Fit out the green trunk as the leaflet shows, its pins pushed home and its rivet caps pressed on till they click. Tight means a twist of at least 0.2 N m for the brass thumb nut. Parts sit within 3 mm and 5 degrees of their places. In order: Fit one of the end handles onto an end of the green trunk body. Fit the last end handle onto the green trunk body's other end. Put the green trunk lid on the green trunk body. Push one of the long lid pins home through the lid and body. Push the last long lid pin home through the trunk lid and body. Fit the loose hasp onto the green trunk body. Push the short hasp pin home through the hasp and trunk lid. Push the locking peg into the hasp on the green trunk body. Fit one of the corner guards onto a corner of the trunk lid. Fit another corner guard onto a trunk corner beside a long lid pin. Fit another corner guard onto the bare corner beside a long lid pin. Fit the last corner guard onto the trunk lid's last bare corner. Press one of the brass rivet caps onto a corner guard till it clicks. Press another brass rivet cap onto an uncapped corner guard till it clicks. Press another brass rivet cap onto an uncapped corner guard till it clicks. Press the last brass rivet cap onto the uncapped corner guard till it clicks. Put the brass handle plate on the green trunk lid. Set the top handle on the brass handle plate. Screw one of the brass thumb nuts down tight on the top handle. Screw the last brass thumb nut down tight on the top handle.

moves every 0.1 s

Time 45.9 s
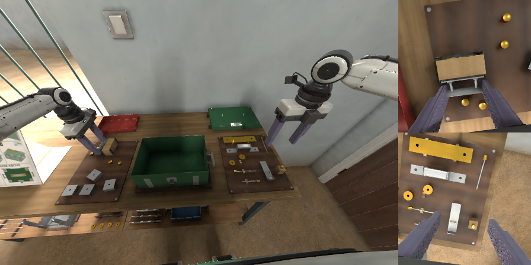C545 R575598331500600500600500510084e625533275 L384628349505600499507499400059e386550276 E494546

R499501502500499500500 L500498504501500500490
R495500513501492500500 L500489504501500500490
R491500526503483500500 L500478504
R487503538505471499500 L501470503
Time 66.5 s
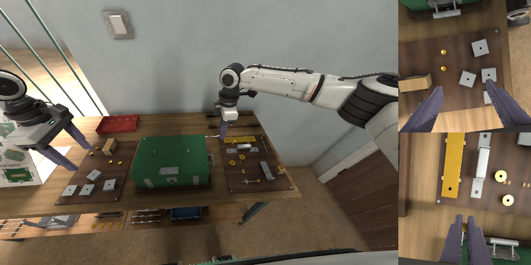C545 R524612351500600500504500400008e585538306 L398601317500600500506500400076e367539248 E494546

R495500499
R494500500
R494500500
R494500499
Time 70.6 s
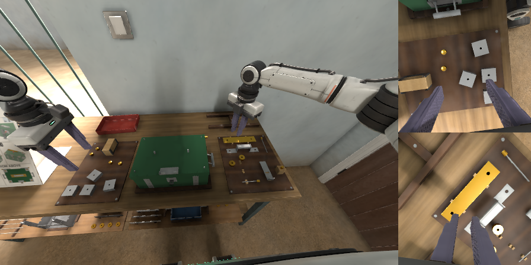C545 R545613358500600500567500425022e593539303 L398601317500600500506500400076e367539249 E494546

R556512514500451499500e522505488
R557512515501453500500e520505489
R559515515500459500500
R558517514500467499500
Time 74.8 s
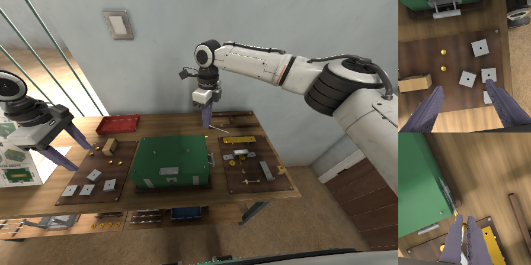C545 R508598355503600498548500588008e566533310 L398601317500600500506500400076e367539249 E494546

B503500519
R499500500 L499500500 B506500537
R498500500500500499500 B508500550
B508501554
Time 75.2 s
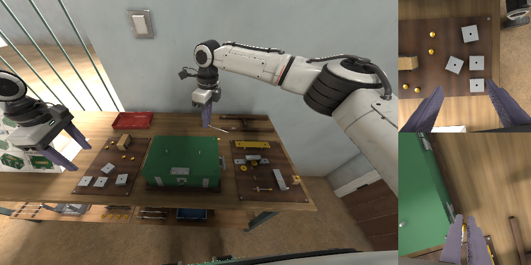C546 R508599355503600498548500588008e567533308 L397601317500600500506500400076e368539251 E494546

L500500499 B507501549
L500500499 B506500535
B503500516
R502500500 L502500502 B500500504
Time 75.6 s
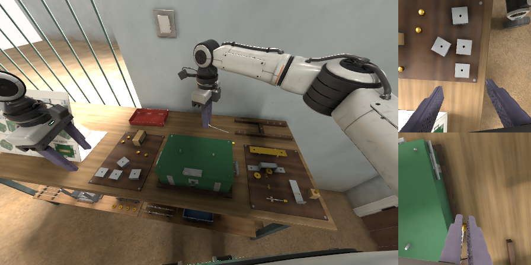C546 R508599355504600498548500588008e565533310 L398601316500600500506500400076e367539248 E494546

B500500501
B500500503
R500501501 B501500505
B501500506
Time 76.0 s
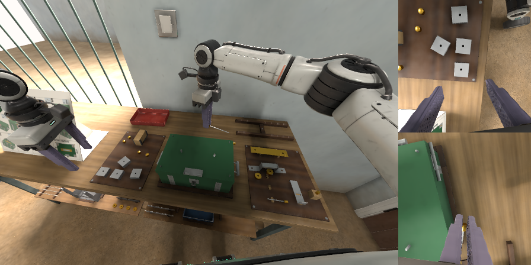C545 R508598355503600498548500588008e566533310 L398601317500600500506500400076e367539249 E494546

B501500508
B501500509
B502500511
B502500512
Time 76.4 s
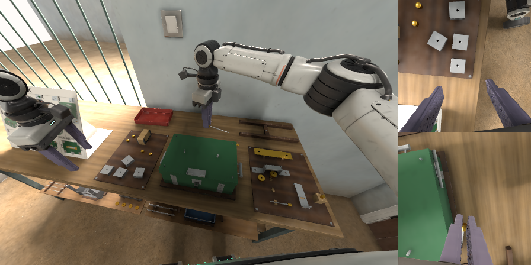C545 R508599355503600498548500588008e566533310 L398601317500600500506500400076e367539249 E494546

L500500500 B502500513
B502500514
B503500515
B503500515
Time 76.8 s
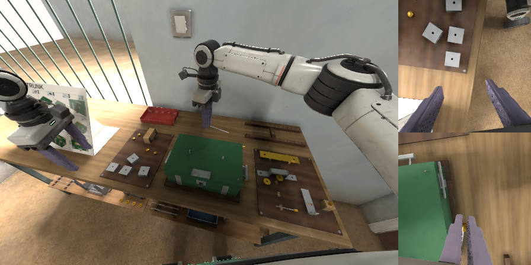C545 R508599355503600498548500588008e566533309 L398601317500600500506500400076e367539249 E494546

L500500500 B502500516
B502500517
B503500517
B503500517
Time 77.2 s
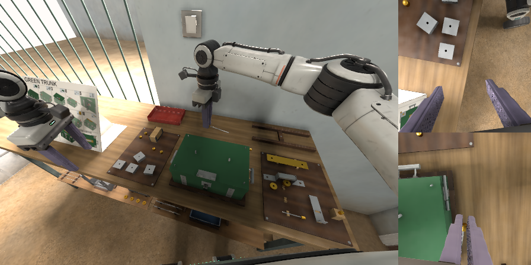C545 R508599355503600498548500588008e566533309 L398601317500600500506500400076e368539249 E494546

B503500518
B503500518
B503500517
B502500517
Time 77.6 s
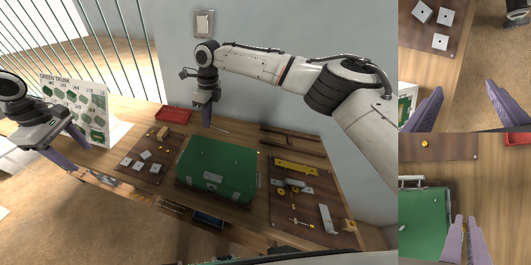C545 R508599355503600498548500588008e566533309 L398601317500600500506500400076e368539249 E494546

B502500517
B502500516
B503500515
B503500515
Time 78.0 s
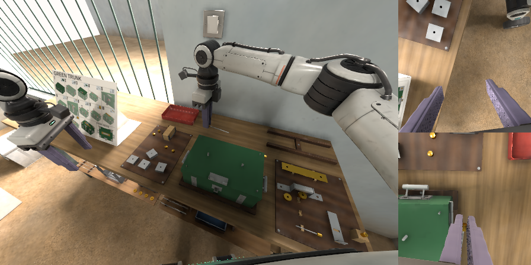C545 R508599355503600498548500588008e566533309 L398601317500600500506500400076e367539249 E494546

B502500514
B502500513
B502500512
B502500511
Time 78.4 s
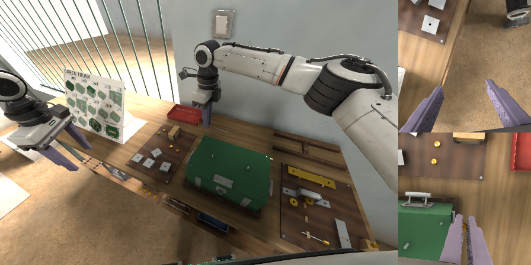C545 R508599355503600498548500588008e566533310 L398601317500600500506500400076e367539249 E494546

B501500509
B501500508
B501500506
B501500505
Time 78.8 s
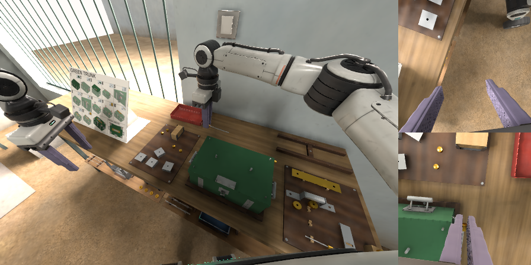C545 R508599355503600498548500588008e565533310 L398601317500600500506500400076e367539249 E494546

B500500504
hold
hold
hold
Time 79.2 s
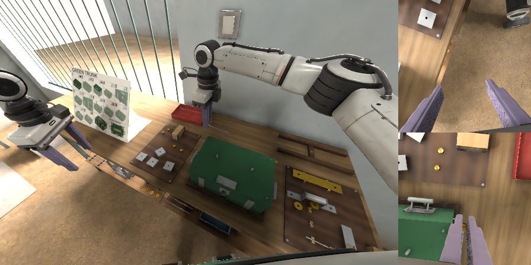C545 R508599355503600498548500588008e565533310 L398601317500600500506500400076e367539249 E494546

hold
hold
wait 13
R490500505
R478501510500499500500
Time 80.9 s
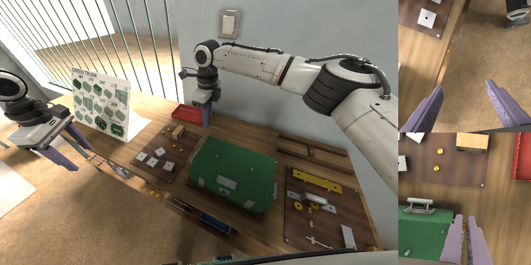C545 R507598356503600498548500588008e563533310 L398601317500600500506500400076e367539249 E494546

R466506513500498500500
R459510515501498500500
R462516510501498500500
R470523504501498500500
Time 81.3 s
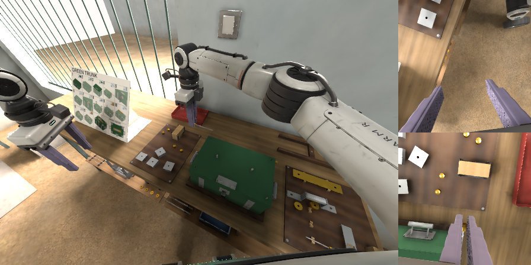C545 R491603361504600497546501589008e541536308 L398601317500600500506500400076e367539249 E494546

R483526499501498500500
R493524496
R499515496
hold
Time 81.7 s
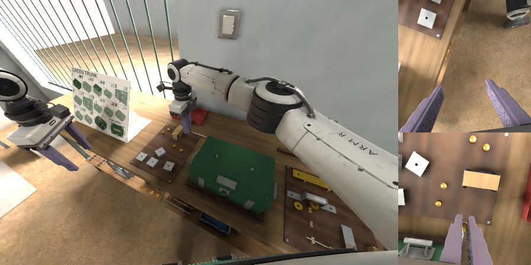C545 R487612360504600498544500590008e536541307 L398601317500600500506500400076e367539249 E494546

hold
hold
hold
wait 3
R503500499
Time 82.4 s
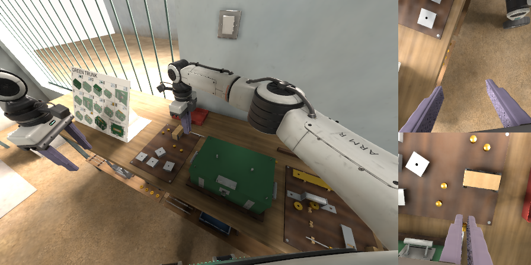C545 R487612360504600498544500590008e536541307 L398601317500600500506500400076e367539249 E494546

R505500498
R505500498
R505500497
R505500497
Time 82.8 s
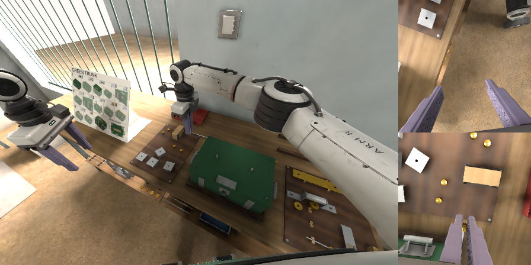C545 R489612359504600498544500590008e541541308 L398601317500600500506500400076e367539249 E494546

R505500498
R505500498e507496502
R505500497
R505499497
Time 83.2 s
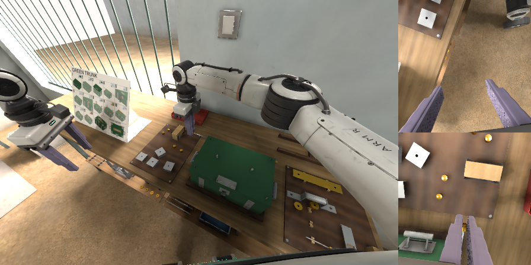C545 R491612358504600498544500590008e545540309 L398601317500600500506500400076e367539249 E494546

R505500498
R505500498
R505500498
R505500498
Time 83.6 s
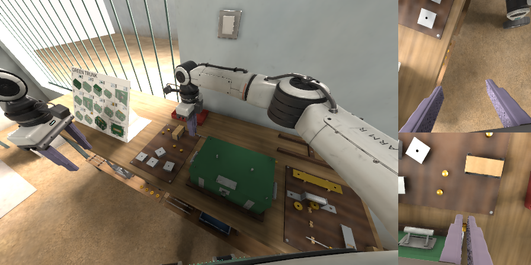C545 R493612357504600498544500590008e548540310 L398601317500600500506500400076e367539249 E494546

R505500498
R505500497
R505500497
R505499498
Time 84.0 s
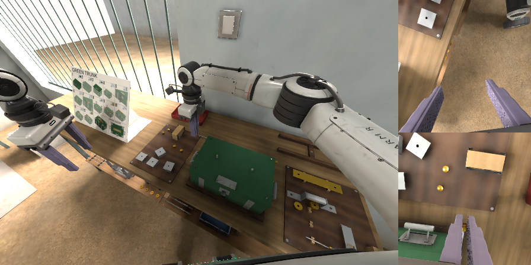C545 R495612355504600498544500590008e552540310 L398601317500600500506500400076e367539249 E494546

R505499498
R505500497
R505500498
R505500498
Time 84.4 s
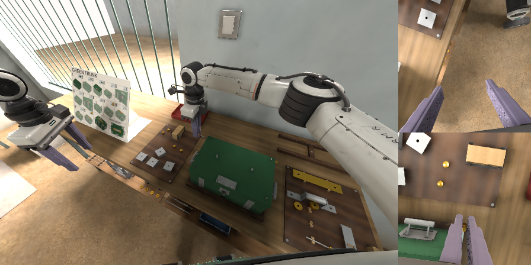C545 R498612354503600498544500590008e555540310 L398601317500600500506500400076e367539249 E494546

R505500497
R505500497
R505500498
R505500498
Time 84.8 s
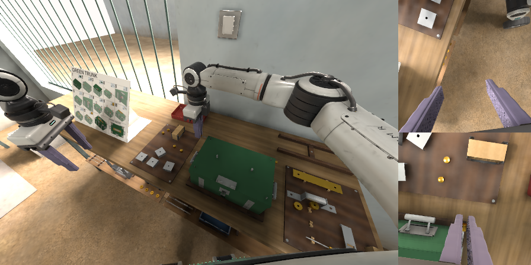C545 R500612353503600498544500590008e558540310 L398601317500600500506500400076e367539249 E494546

R505500498
R505500498
R505500497
R505500497
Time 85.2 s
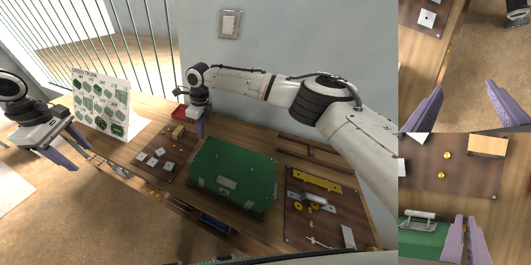C545 R502612352504600498544500590008e561540310 L398601317500600500506500400076e367539249 E494546

R505500498
R505500498
R505500497
R505500497
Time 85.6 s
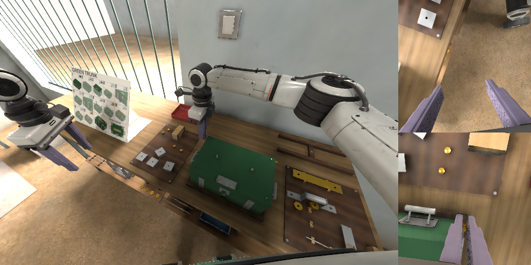C545 R504612351504600498544500590008e564540310 L398601317500600500506500400076e367539249 E494546

R505500498
R504500498
R505500498
R505500497
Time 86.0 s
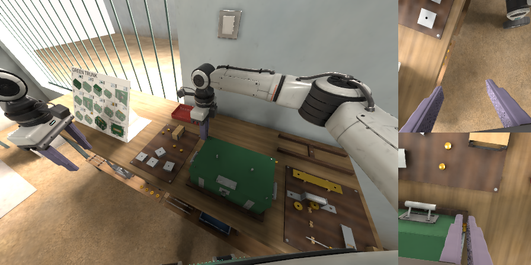C545 R506612350504600498544500590008e566540310 L398601317500600500506500400076e367539249 E494546

R504500498
R502500499
hold
hold
R501500500
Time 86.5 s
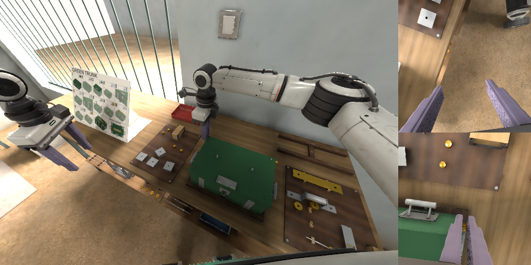C545 R507612350503600499544500590008e568540310 L398601317500600500506500400076e367539248 E494546

R500500500500500499514
hold
hold
hold
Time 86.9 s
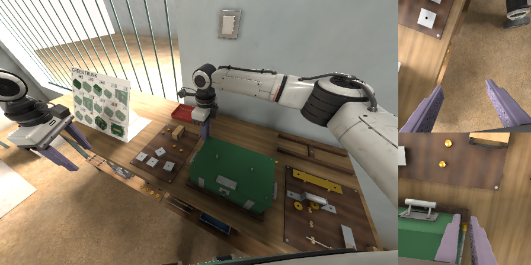C545 R507612350504600499544500590023e567540310 L398601317500600500506500400076e367539249 E494546

R499498500
R497491501
R496482502
R495476503e491485501
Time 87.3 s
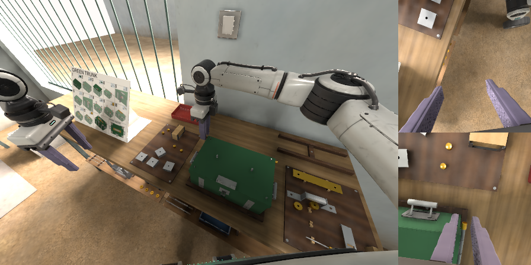C545 R506608350504600499544500590022e566538310 L398601317500600500506500400076e367539249 E494546

R494474503e492484500
R494476503e491486500
R495480502
R497490501
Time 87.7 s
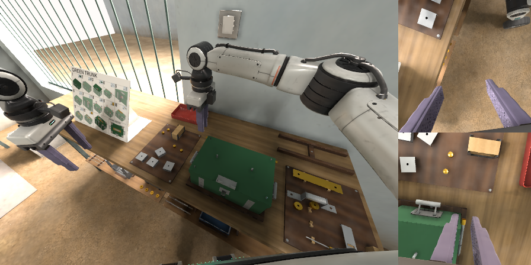C545 R503598352504600499544500590022e563532310 L398601317500600500506500400076e367539249 E494546

hold
R500500500
hold
B499500499
B491500490
